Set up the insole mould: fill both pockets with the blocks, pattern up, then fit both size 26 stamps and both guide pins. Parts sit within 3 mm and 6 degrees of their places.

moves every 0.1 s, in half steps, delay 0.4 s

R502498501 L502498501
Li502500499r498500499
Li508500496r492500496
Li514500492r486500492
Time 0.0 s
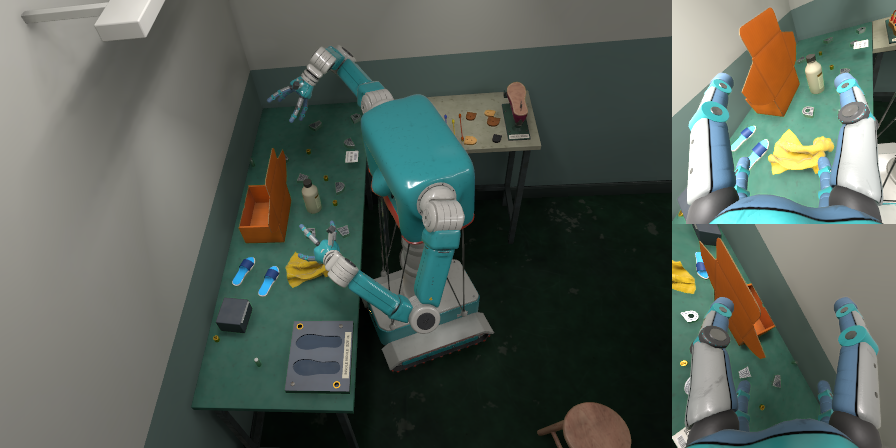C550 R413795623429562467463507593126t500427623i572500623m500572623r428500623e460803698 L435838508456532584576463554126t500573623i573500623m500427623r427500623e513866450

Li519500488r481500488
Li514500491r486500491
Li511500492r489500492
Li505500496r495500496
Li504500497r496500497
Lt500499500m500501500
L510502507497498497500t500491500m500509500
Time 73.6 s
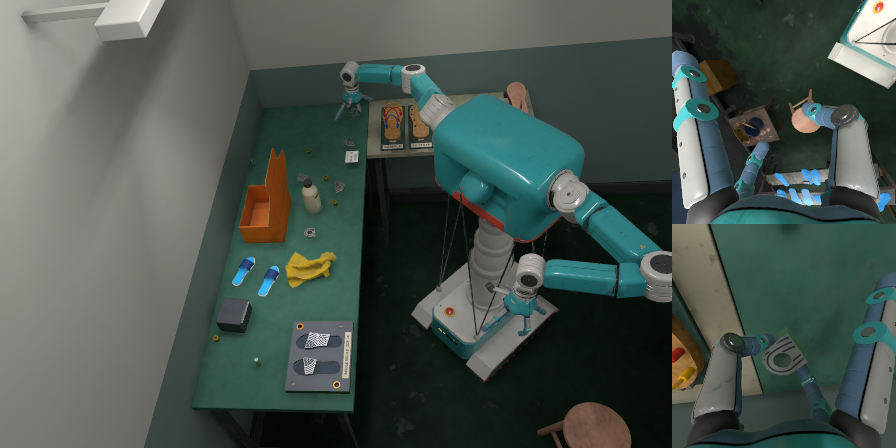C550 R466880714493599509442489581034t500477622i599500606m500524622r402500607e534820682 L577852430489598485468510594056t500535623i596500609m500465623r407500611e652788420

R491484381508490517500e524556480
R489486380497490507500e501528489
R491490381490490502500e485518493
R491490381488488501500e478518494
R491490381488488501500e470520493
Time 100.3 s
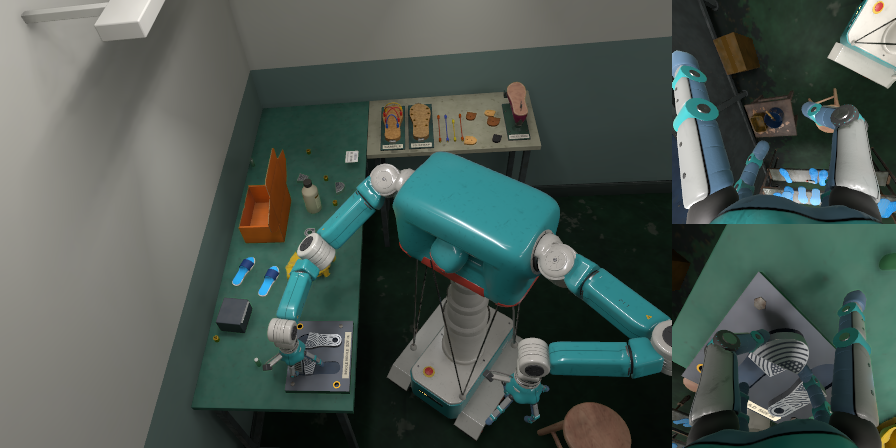C550 R416886424500600500507500600046t500471623i581500620m500530622r425500622e436834494 L567852370492598484451510586056t500535623i596500609m500465623r407500611e643788375

R502506505
R501508503
R499508502
R502506501
R502504501
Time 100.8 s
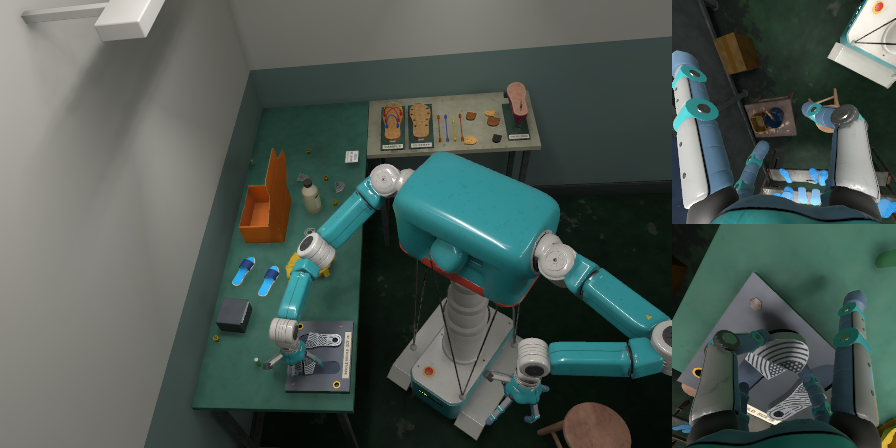C550 R415888425497600500508500600046t500471623i581500620m500530622r425500622e436835495 L567852370492598484451510587056t500535623i596500609m500465623r407500611e643788375

R504502502
R504500500
R504498500
R504498502
R504500502
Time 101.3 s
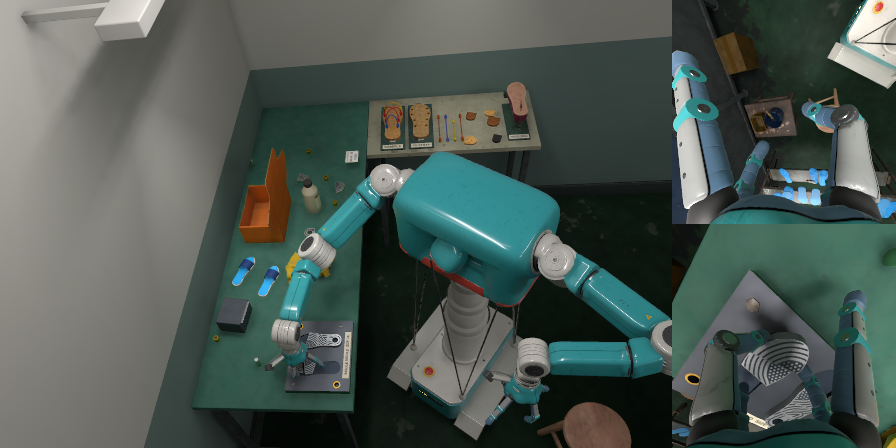C550 R415890425497600500509500600046t500471623i581500620m500530622r425500622e437836495 L567852370492598484451510587056t500535623i596500609m500465623r407500611e643788375

R502502501
hold
hold
R499498502t500521492m500469485
R499500502t500510497i502500499m500484495
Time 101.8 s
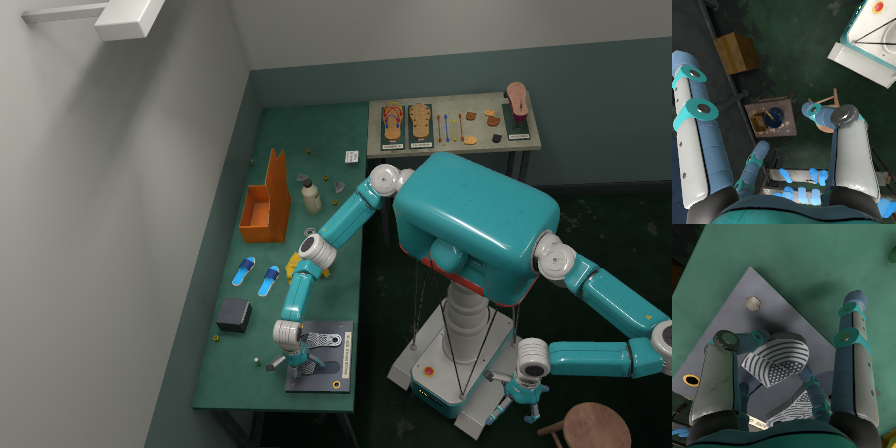C550 R416891425497600500508500600045t500470623i581500620m500529622r425500622e437837495 L567852370492598484451510587056t500535623i596500609m500465623r407500611e643788375

R499502502t500500499i501500500m500500501
Rt500499500m500502500
R499498502t500498500m500503500
R499480502t500498500i499500500m500504500
R501456503500502500500t500492500i505500497m500510501r493500496
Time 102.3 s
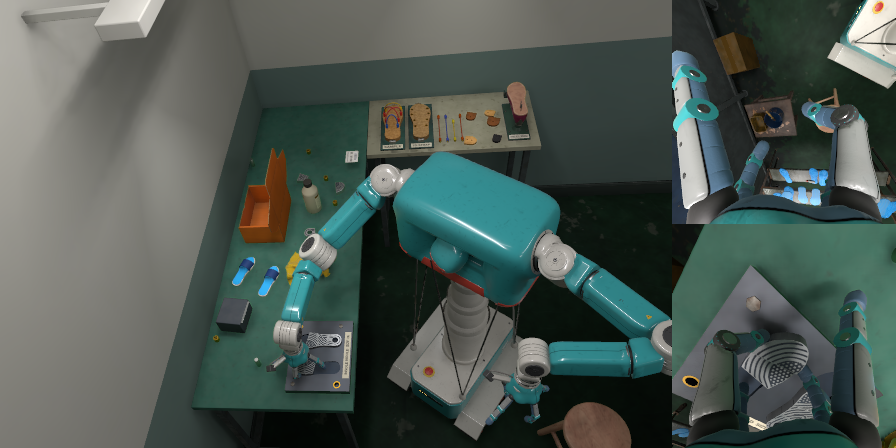C550 R416891425497600500508500600046t500470623i582500620m500529622r425500622e437837495 L567852370492598484451510587056t500535623i596500609m500465623r407500611e643788375

R503420503500506500500t500483500i510500493m500517501r488500494
R501394507500510500500t500483500i510500493m500518500r484500490e483470503
R500380513497516501500i508500493m500513500r488500492e473456512
R500376524495524502500i506500495e457432526
R500380542491532505500i506500495e449424554
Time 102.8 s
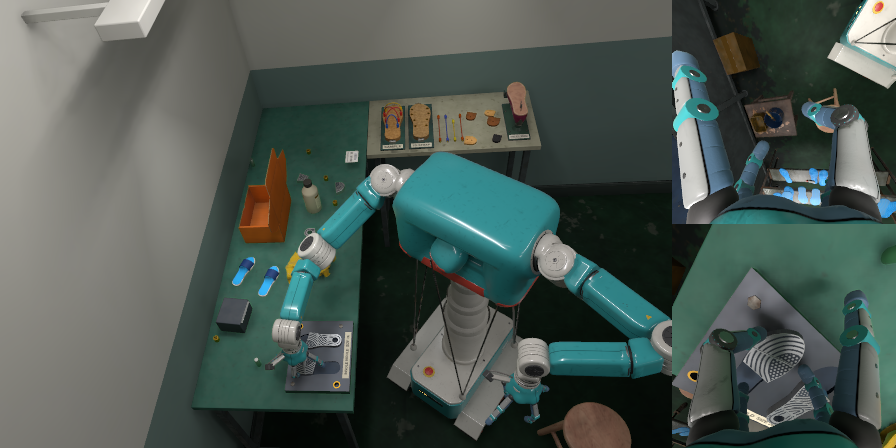C550 R416885425497600500510500600060t500463623i584500618m500536623r422500621e435834495 L567852370492598484451510587056t500535623i596500609m500465623r407500611e643788375

R502390558485538509500r496500496e449426578
R503412574476544513500r497500497e458452597
R502432587470548517500i503500497r496500497
R501454597469550514500r497500497
R499470603473554510500i502500498r496500497
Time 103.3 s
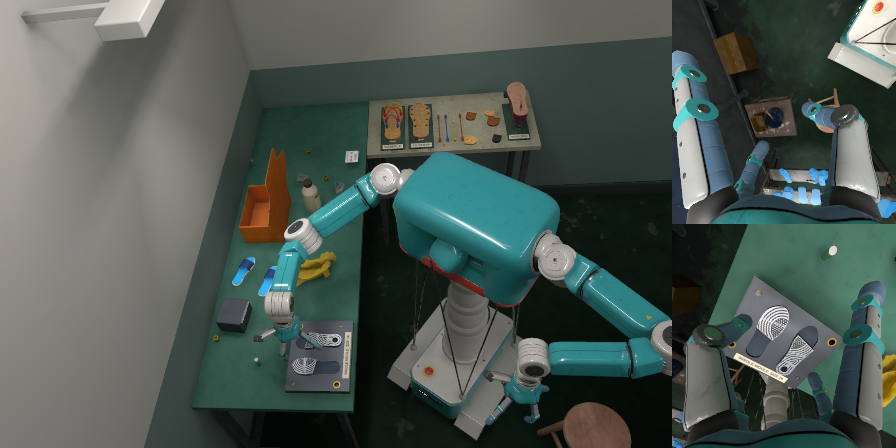C550 R416853432493600495531506595090t500448623i592500612m500552623r410500614e423817507 L567852370492598484451510587056t500535623i596500609m500465623r407500611e643788375

R499484607481558502500r495500496
R497492607487560494500i502500498
R495494606490562489500
R495492606490564489500i503500497r499500499
R495490606489564491500
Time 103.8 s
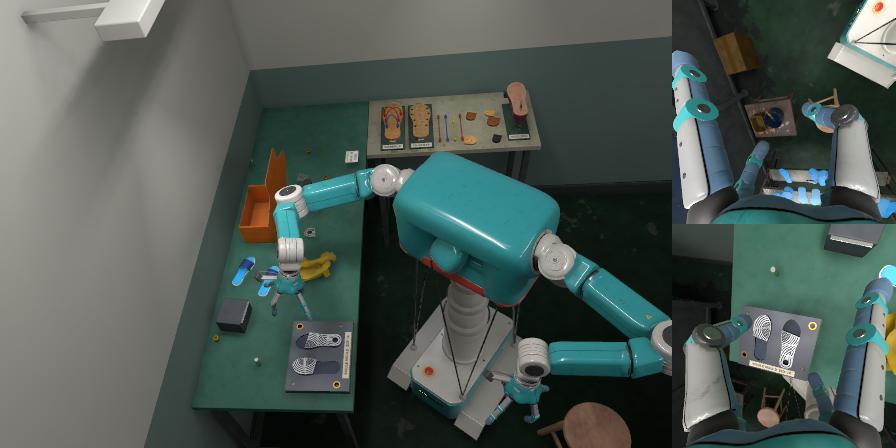C550 R415840457474594478568534565090t500448623i594500611m500552623r407500612e419814539 L567852370492598484451510587056t500535623i596500609m500465623r407500611e643788375

R496488604489562491500e538460599
R497484602492560488500e542462590
R498484600496560485500r498500498e542478572
R500482601498558486500e541512565
R499478607497558488500
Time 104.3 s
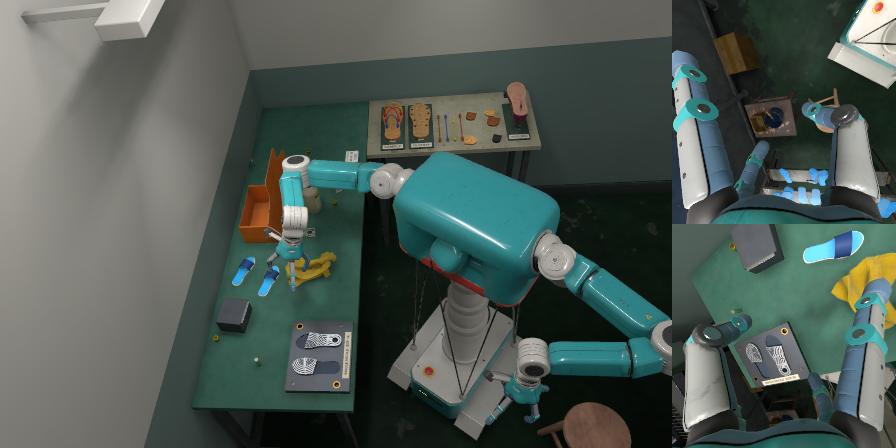C550 R413838486471594484594531511090t500448623i593500611m500552623r405500610e427806567 L567852370492598484451510587056t500535623i596500609m500465623r407500611e643788375

R501476613498558490500
R505472614497556492500e545542550
R511470615499552493500e558504564
R515470617499548493500e572472573
R519470617500544496500e581464572
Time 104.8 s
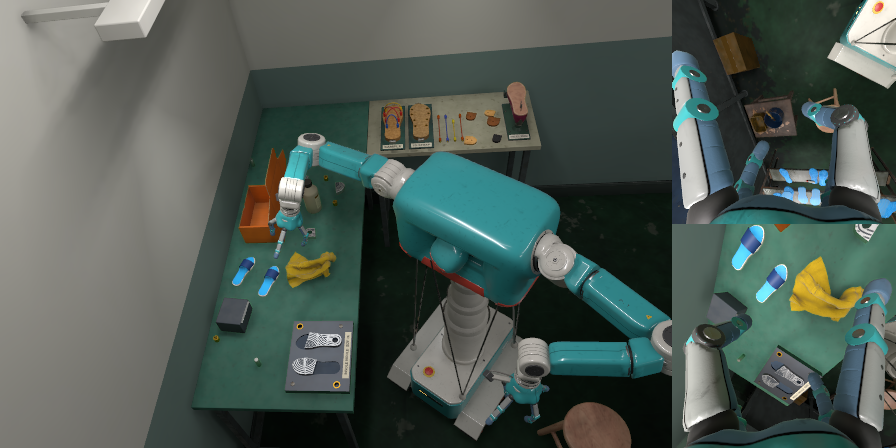C550 R413833515476597495588519456090t500448623i593500611m500552623r405500610e438811584 L567852370492598484451510587056t500535623i596500609m500465623r407500611e643788375

R524470616502540496500e585470568
R530474617501538498500e594472563
R533482619503534499500e601482558
R540492620504528500500e604492548
R543502617506526501500e607506540
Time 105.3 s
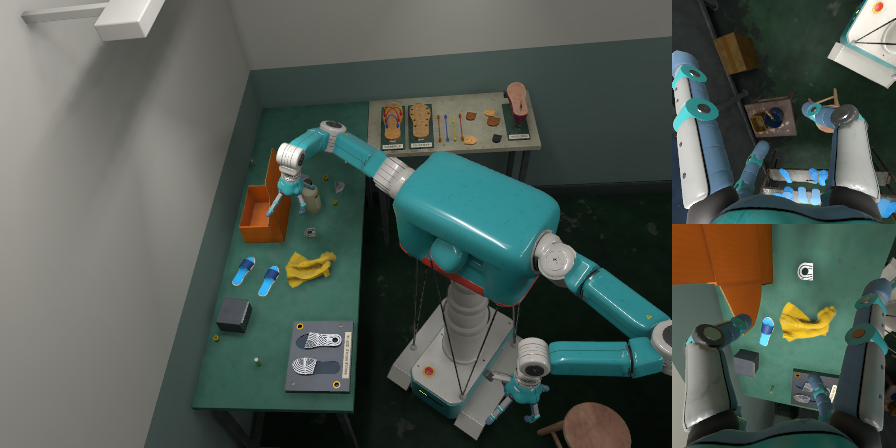C550 R417825547481598503560514421090t500448623i593500611m500552623r405500610e458807603 L567852370492598484451510587056t500535623i596500609m500465623r407500611e643788375

R548514612508522502500e606516527
R549526608506518501500e606530518
R550546602500516496500
R546562596495514487500
R541578583490510484500
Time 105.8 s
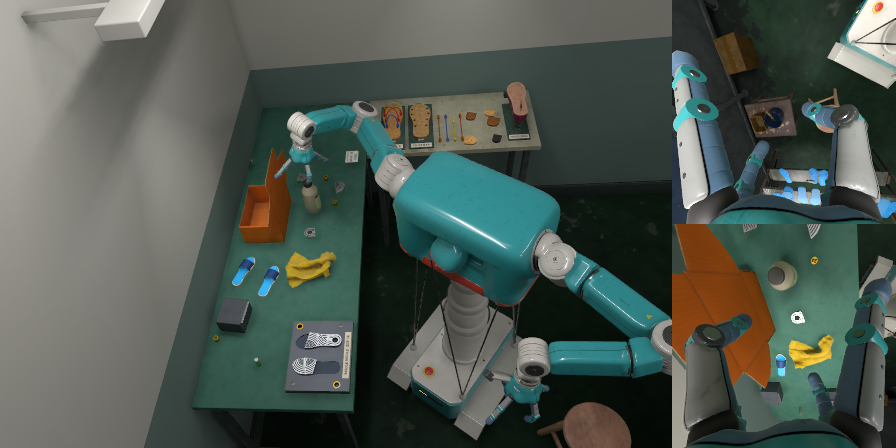C550 R428823579483598511535517408090t500448623i593500611m500552623r405500610e487806615 L567852370492598484451510587056t500535623i596500609m500465623r407500611e643788375

R537590572485508484500
R532602561486506487500
R525608551489506491500
R520614538494506495500
R516616527496504498500
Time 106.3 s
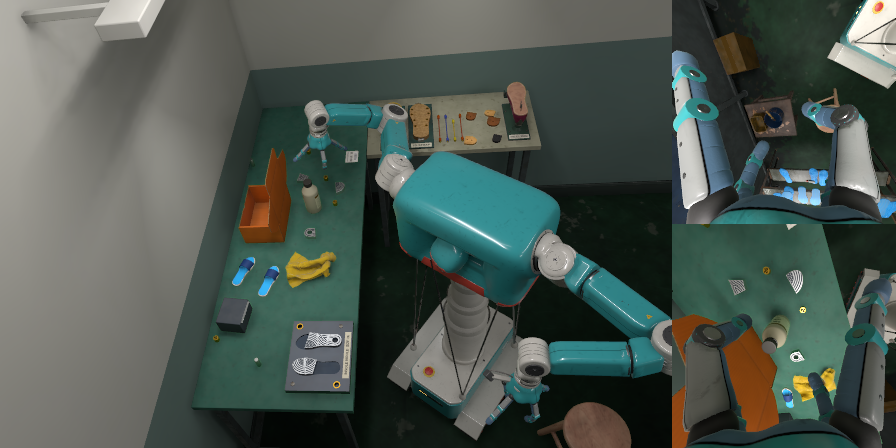C550 R441840605493599508524510403090t500448623i593500611m500552623r405500610e509818614 L567852370492598484451510587056t500535623i596500609m500465623r407500611e643788375

R510606518
R504588511500502500500
R502562505e503534484
R500540500
R500520500
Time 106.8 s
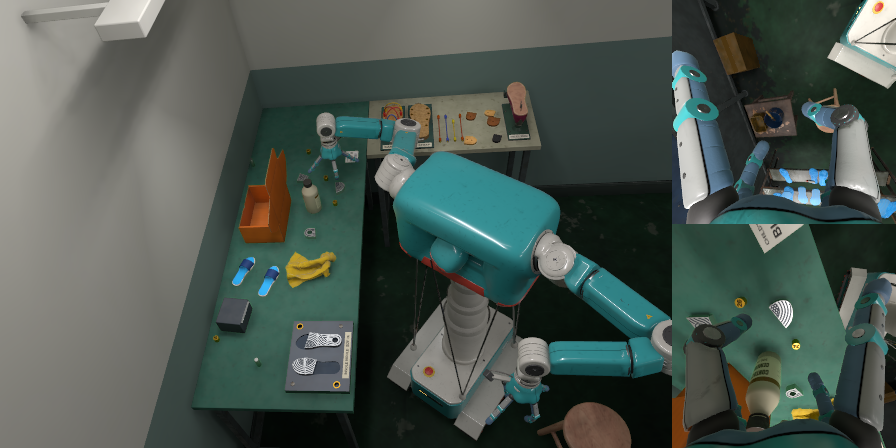C550 R447871616500600500520500402090t500448623i593500611m500552623r405500610e518831609 L567852370492598484451510587056t500535623i596500609m500465623r407500611e643788375

R500506500
hold
hold
hold
hold
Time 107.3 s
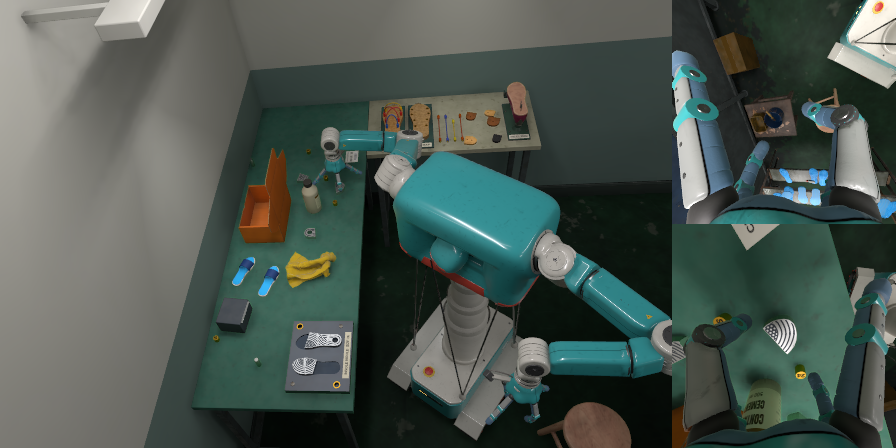C550 R448884617500600500519500402090t500448623i593500611m500552623r405500610e518836606 L567852370492598484451510587056t500535623i596500609m500465623r407500611e643788375

hold
R497516503500492500500t500507500i503500497m500493500r499500499
R493536506501486498500t500512500m500488500
R494544504500490500500m500488500
R497540501t500507500m500488500r498500498
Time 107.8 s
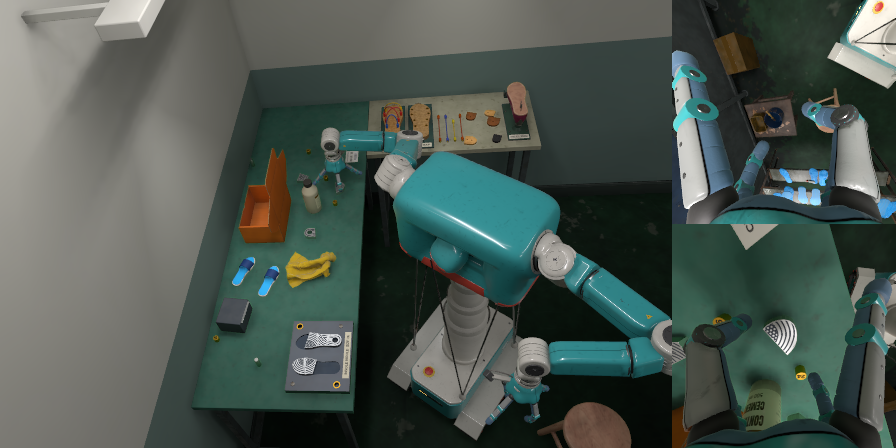C550 R448884617500600500519500402090t500448623i593500611m500552623r405500610e518836606 L567852370492598484451510587056t500535623i596500609m500465623r407500611e643788375

R500528500t500510500i503500497m500488500
R499514502t500511500m500488500
R500506500t500512500m500493500
Rt500505500m500498500
Rt500504499m500493498
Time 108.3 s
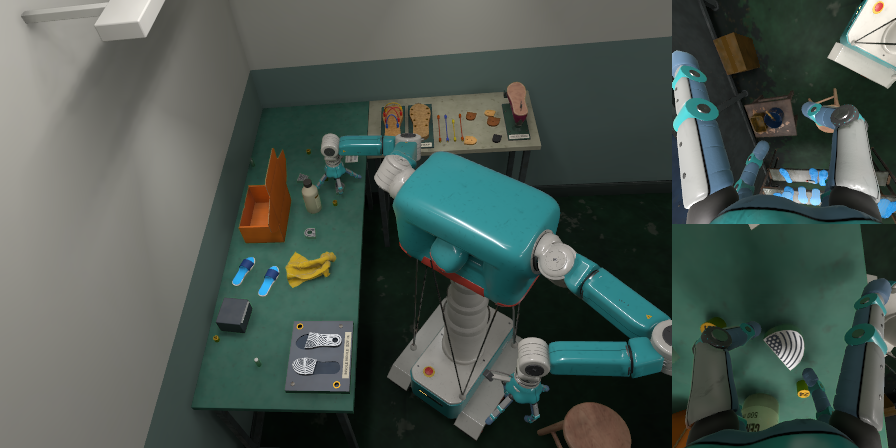C550 R447894617500600500526500403065t500460623i593500611m500538623r406500610e517839605 L567852370492598484451510587056t500535623i596500609m500465623r407500611e643788375

Rt500512495i501500499m500479492r501500500
Rt500520491i499500501m500468485r503500502
Rt500522490i496500503m500466483r505500504
Rt500522490i496500503r504500503
Ri495500503r503500502
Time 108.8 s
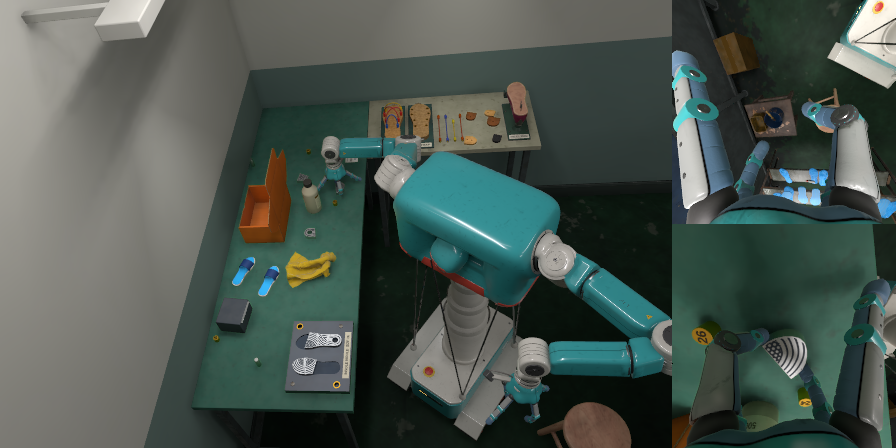C550 R447895617500600500526500403049t500470623i593500612m500532623r406500611e517840604 L567852370492598484451510587056t500535623i596500609m500465623r407500611e643788375

Ri495500503
Ri495500503
Ri507500495r495500497
Ri509500493r495500497
hold
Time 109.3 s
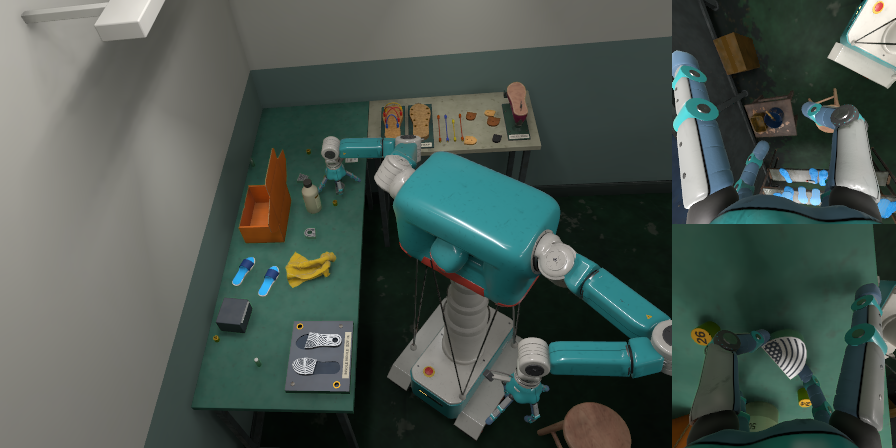C550 R447895617500600500526500403046t500471623i587500616m500530623r415500618e517840604 L567852370492598484451510587056t500535623i596500609m500465623r407500611e643788375

Ri507500494r495500497
Ri507500494r496500496
Rr496500496
Rr495500496
Ri501500499r495500496
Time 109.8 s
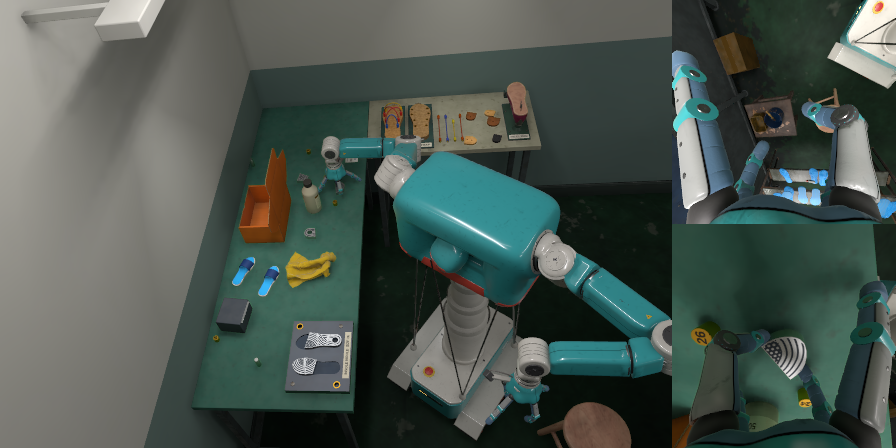C550 R447895617500600500526500403046t500471623i592500611m500530623r413500616e517840604 L567852370492598484451510587056t500535623i596500609m500465623r407500611e643788375

hold
hold
R500484500500496500500
R501468498500488500500
R503454493502466501500
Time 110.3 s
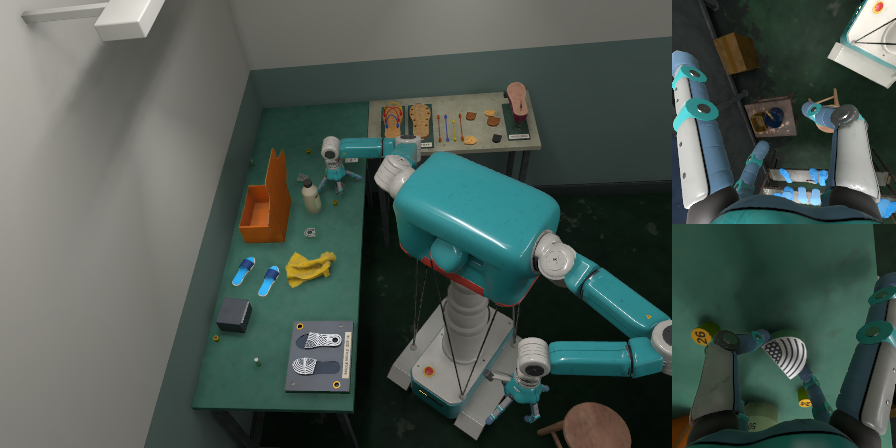C550 R447895617500600500526500403046t500471623i598500606m500530623r409500613e517840604 L567852370492598484451510587056t500535623i596500609m500465623r407500611e643788375

R506446483502444501500e508472512
R510446465506432501500e514488502
R513452447508428502500e522492499
R517462433510428502500r496500496e527488499
R519472425510428502500e524504491
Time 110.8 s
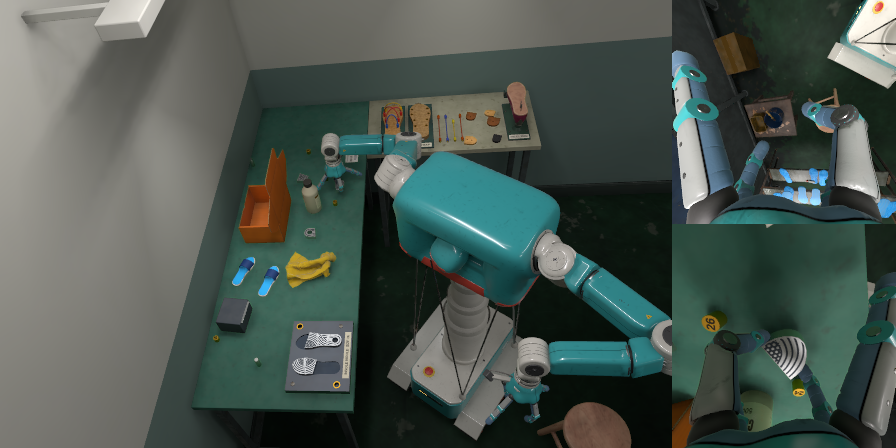C550 R447888616500600501543501410046t500471623i598500606m500530623r409500613e518835607 L567852370492598484451510587056t500535623i596500609m500465623r407500611e643788375

R520480419504428500500r496500496e512506492
R515486414498430495500e498496504
R511492413493432490500
R507494408492432490500
R499496403494434493500
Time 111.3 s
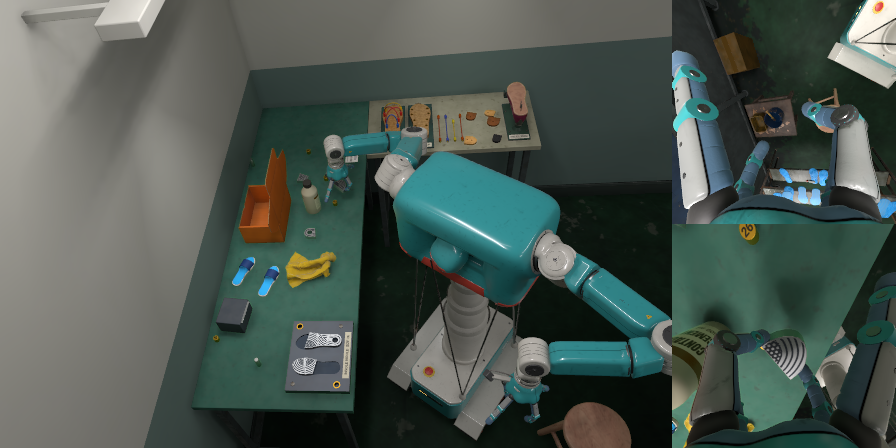C550 R451878599496600507590507458046t500471623i598500606m500530623r409500613e524834606 L567852370492598484451510587056t500535623i596500609m500465623r407500611e643788375

R492498402497438497500
R487498417498450499500e428498509
R484498433500460500500e428492509
R482496439500466500500e417462517
R476496427498464499500e388438514
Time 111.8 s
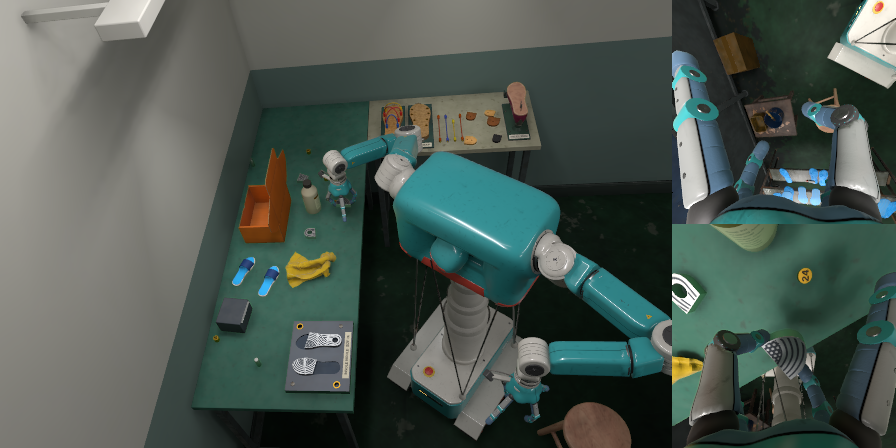C550 R453877574500600501598500521046t500471623i598500606m500530623r409500613e512833609 L567852370492598484451510587056t500535623i596500609m500465623r407500611e643788375

R467498408498456499500e364458495
R459498393500452500500
R452498390500454500500
R452496390500458500500
R452494388497462501500
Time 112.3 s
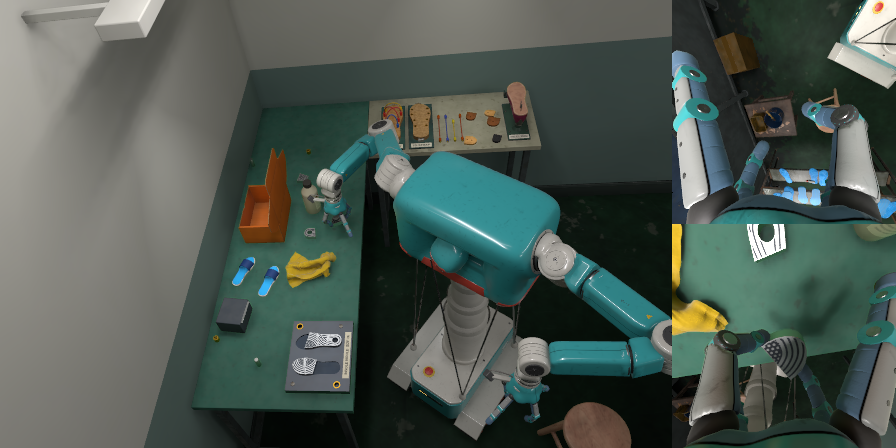C550 R447877553501600501582499557046t500471623i598500606m500530623r409500613e484824611 L567852370492598484451510587056t500535623i596500609m500465623r407500611e643788375

R455494387497464505500e392506413
R460496387495466515500e416522411
R462496386491470520500e435532411
R465496385487472523500e450540413
R468496382486474525500e460544414
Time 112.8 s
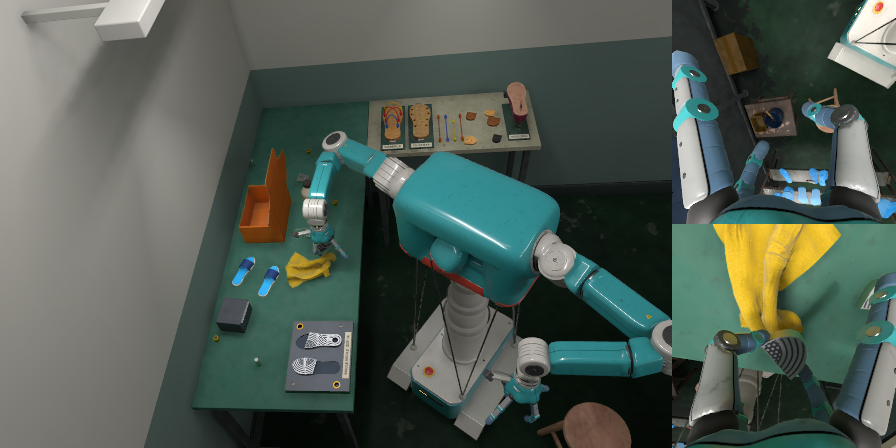C550 R433877520499600501549500587046t500471623i598500606m500530623r409500613e447824590 L567852370492598484451510587056t500535623i596500609m500465623r407500611e643788375

R473496382485476524500
R475496381485478517500
R477498382493480506500
R477500382505482489500
R480504381520486472500
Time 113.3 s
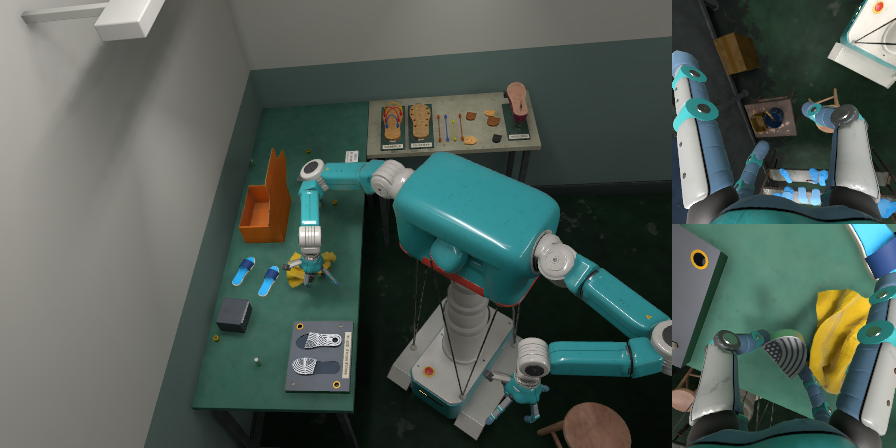C550 R424878491481598490525515596046t500471623i598500606m500530623r409500613e433834566 L567852370492598484451510587056t500535623i596500609m500465623r407500611e643788375

R486512392525488470500e483486351
R490520412519488478500e494482378
R492526441510492487500e504492418
R494528469504496495500
R497520488
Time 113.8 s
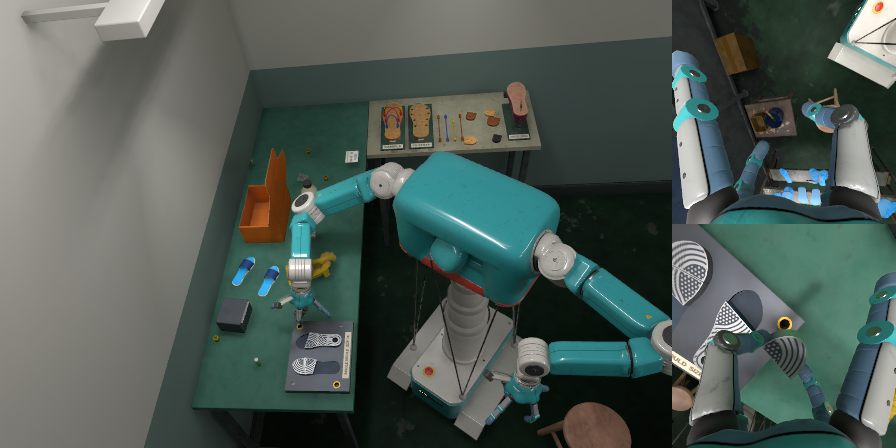C550 R418880455494600495509505599046t500471623i598500606m500530623r408500613e427837530 L567852370492598484451510587056t500535623i596500609m500465623r407500611e643788375

R500508496
R502500501
R501498503500500500500
hold
hold
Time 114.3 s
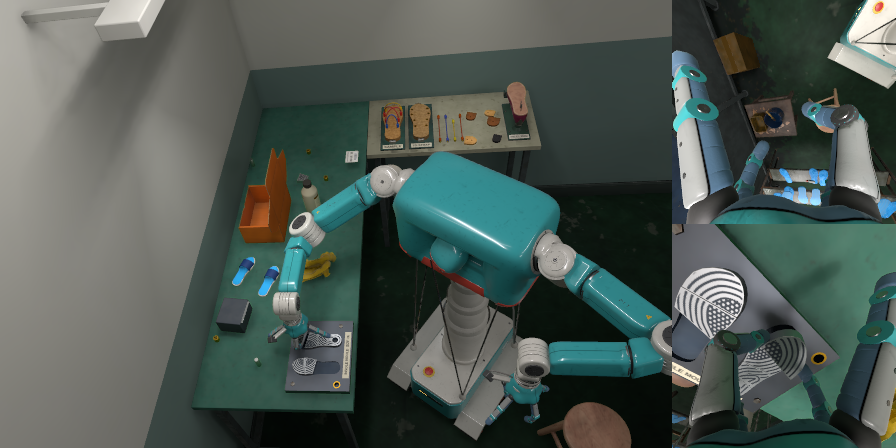C550 R417887446500600501504499600046t500471623i598500606m500530623r408500613e428837518 L567852370492598484451510587056t500535623i596500609m500465623r407500611e643788375

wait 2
R502498501
R504500502500498500500
R505504503
R504506502
R502508501
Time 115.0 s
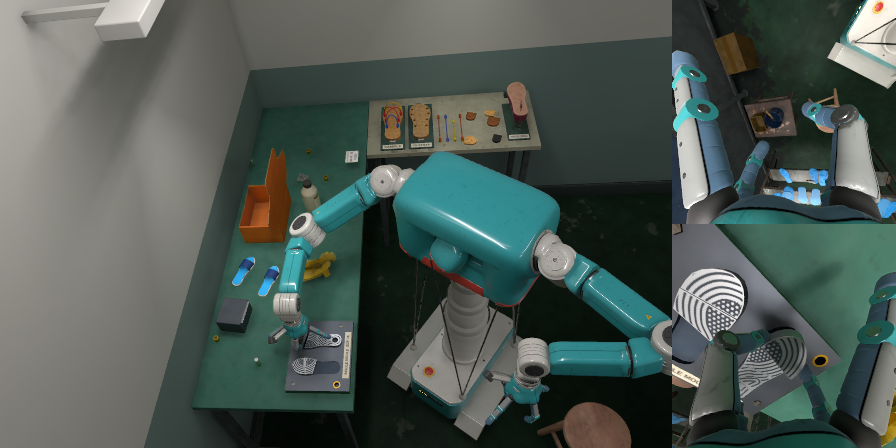C550 R417887446500600501504499600046t500471623i598500606m500530623r408500612e428837518 L567852370492598484451510587056t500535623i596500609m500465623r407500611e643788375

R502506501
R502502501
R504500502
hold
R502498501
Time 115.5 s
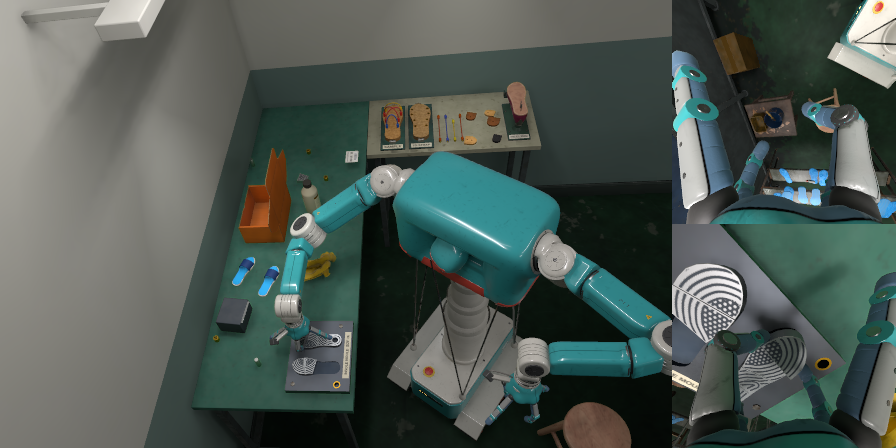C550 R418890447500600501503499600046t500471623i598500606m500530623r408500612e429838518 L567852370492598484451510587056t500535623i596500609m500465623r407500611e643788375

R502500501
R502502501
hold
hold
hold
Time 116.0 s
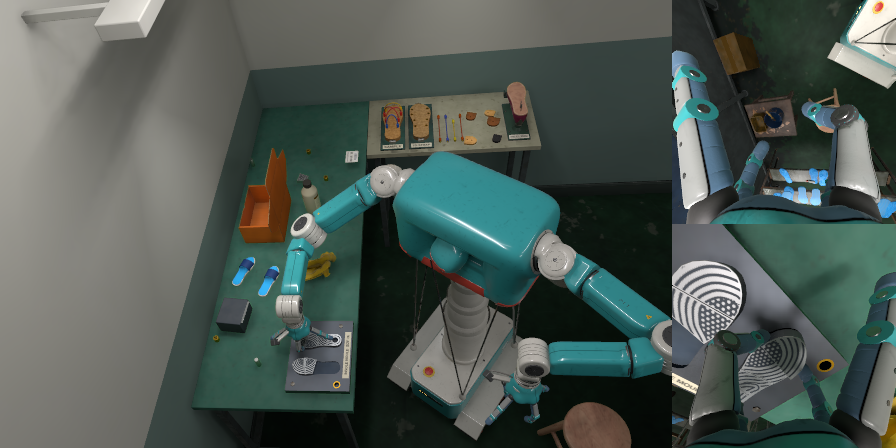C550 R418891447500600501503499600046t500471623i598500606m500530623r408500612e429839518 L567852370492598484451510587056t500535623i596500609m500465623r407500611e643788375

R502498501t500511496m500482494r498500498
R502500501t500501500m500499500r499500500
Rt500499500m500501500
R502496501t500498500m500503500r499500499
R501488503t500497500m500504500r500500501
R499478502t500493500i499500501m500508500r499500499
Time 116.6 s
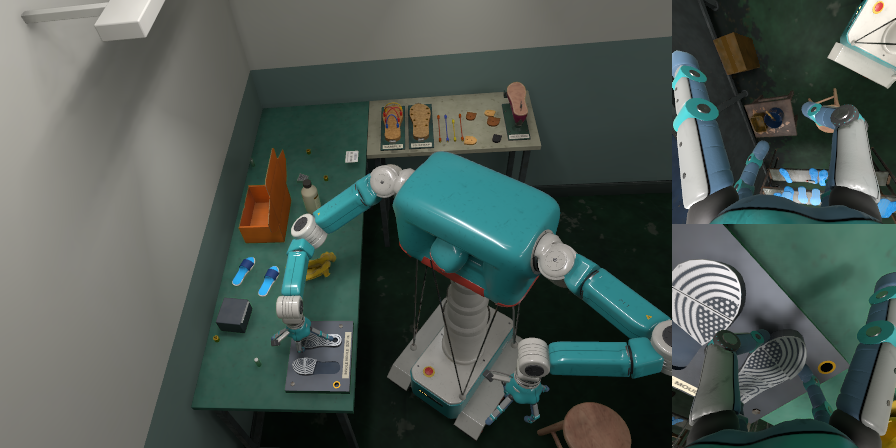C550 R418891447500600501503499600047t500469623i598500606m500530623r409500613e429839518 L567852370492598484451510587056t500535623i596500609m500465623r407500611e643788375

R500458500t500492500m500508500r497500498
R502446501i498500502r497500497
R502452501r497500497
R502466501r497500497
R502482501r498500498
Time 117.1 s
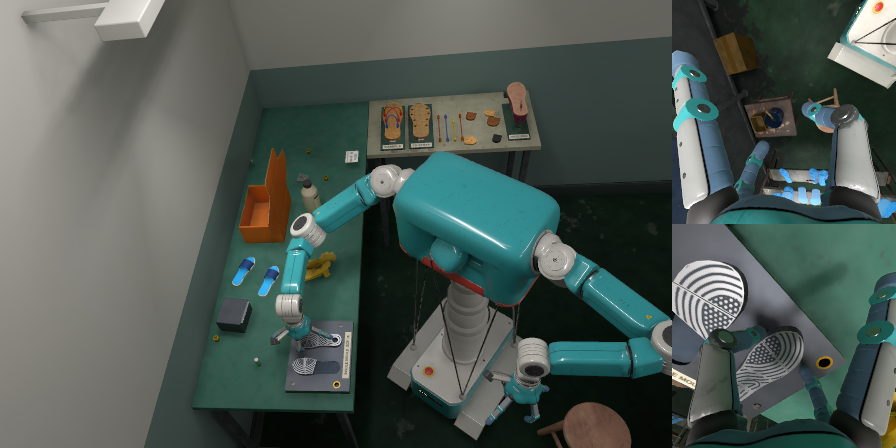C550 R418885447500600501503499600064t500461623i598500607m500539623r408500613e428837518 L567852370492598484451510587056t500535623i596500609m500465623r407500611e643788375

Rr498500498
R499496502
hold
Rr496500497
R502498501
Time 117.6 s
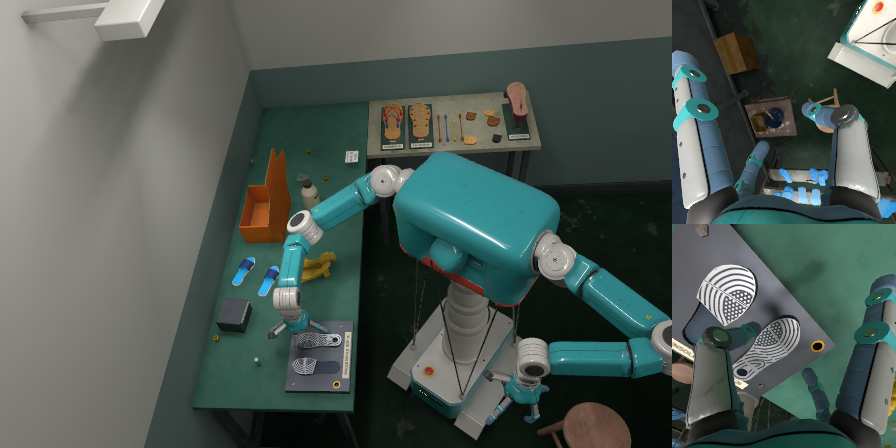C550 R418879447500600501503499600068t500459623i596500608m500541623r409500613e427834518 L567852370492598484451510587056t500535623i596500609m500465623r407500611e643788375

R512492497499502502500t500502500m500497500r494500495
R531482490497504503500t500510498i497500503m500486497r497500497
R554474487490508508500t500503500i499500500m500496500r497500497e496496505
R579470490480514515500t500511498i497500503m500484497r500500499e496502518
R583468521472520518500t500498501i501500499m500504501r498500498
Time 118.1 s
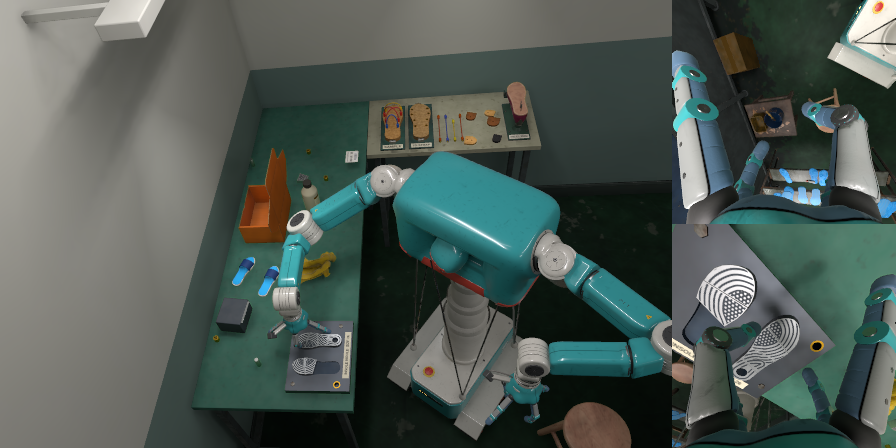C550 R420878446499600500505500600065t500460623i596500608m500539623r406500611e427834518 L567852370492598484451510587056t500535623i596500609m500465623r407500611e643788375

R569470565470522517500i503500497m500505501
R547474599479522512500i503500497
R530480613495522502500
R515486615509520491500i503500497e493462596
R506492617516520485500e495444597
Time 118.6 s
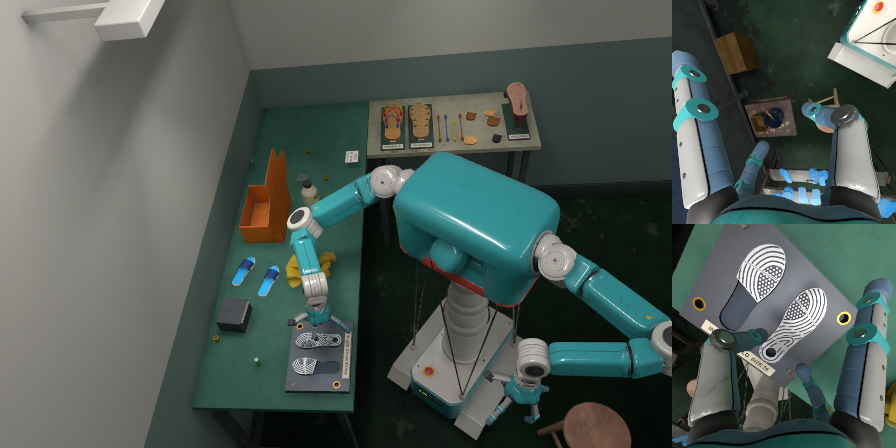C550 R437871450486597482517521596054t500465623i594500610m500533622r404500609e426836528 L567852370492598484451510587056t500535623i596500609m500465623r407500611e643788375

R497494617518520484500
R492494617516520483500
R488496611514518484500e529444606
R488498602509518489500e536440598
R490498594506520492500e541422594
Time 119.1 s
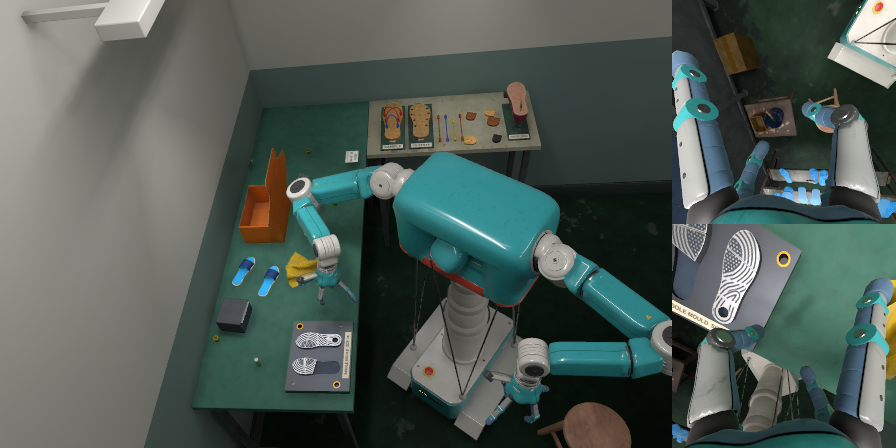C550 R440868482489599490537513592059t500464623i594500610m500536623r404500608e426826556 L567852370492598484451510587056t500535623i596500609m500465623r407500611e643788375

R493498583503518495500e545432575
R496500571501516498500e550480565
R498502567500516500500e558528564
R499502574500520500500e573550571
R499504592500528500500e595550577
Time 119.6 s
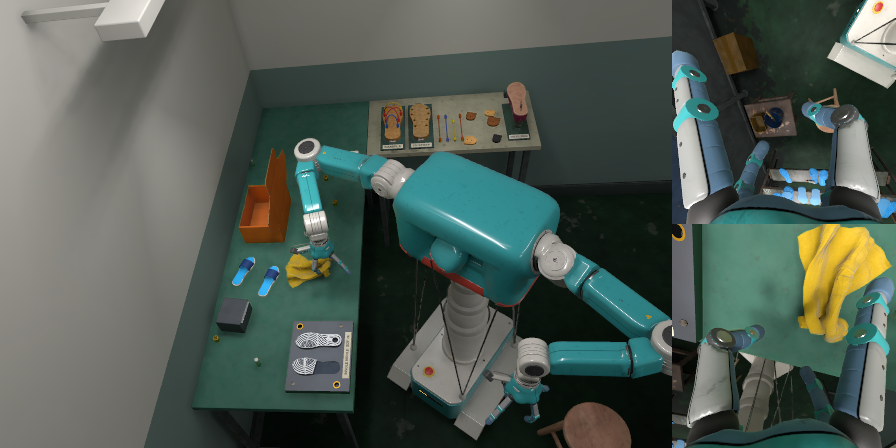C550 R438868511498600499555502583059t500464623i594500610m500536623r404500608e436807582 L567852370492598484451510587056t500535623i596500609m500465623r407500611e643788375

R500508606500532500500e614540579
R502510615499534502500e629532573
R505514619499536502500e638532559
R510516617497536501500
R517518616498536499500e636520530
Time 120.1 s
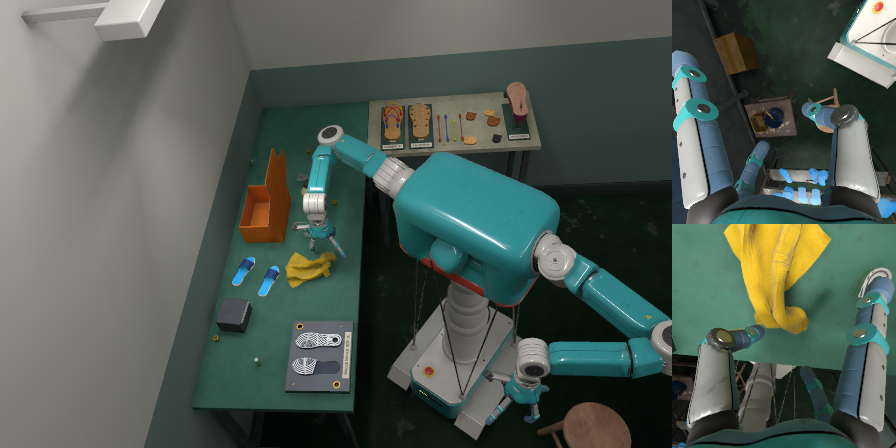C550 R437870532498600498572503570059t500464623i594500610m500536623r404500608e459818602 L567852370492598484451510587056t500535623i596500609m500465623r407500611e643788375

R532520612500536500500e638532511
R546520605499536502500e641544490
R557518601499534502500e640548472
R561516601500534500500e629538463
R552514603501532503500e606534456
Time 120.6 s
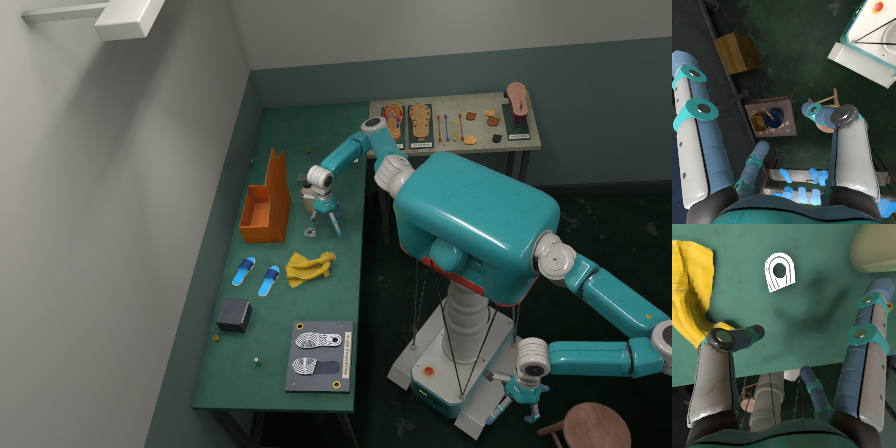C550 R442874564497600497591504541059t500464623i594500610m500536623r404500608e497826612 L567852370492598484451510587056t500535623i596500609m500465623r407500611e643788375

R536510609505530504500e577524463
R516506613508528506500e540526470
R498502616510526507500e514518484
R484500616511526509500e493510497
R472498615509526509500e471520500
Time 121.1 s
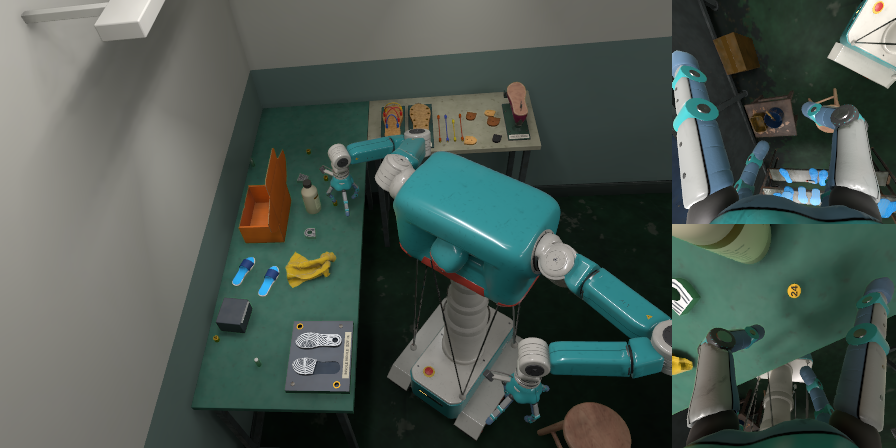C550 R455878593493600499599507511059t500464623i594500610m500536623r404500608e529835603 L567852370492598484451510587056t500535623i596500609m500465623r407500611e643788375

R457498608506524507500e447518511
R440500598498524504500e425502525
R417506581489522499500e397490532
R400514560485518495500e376486526
R387518534484514492500e366478520
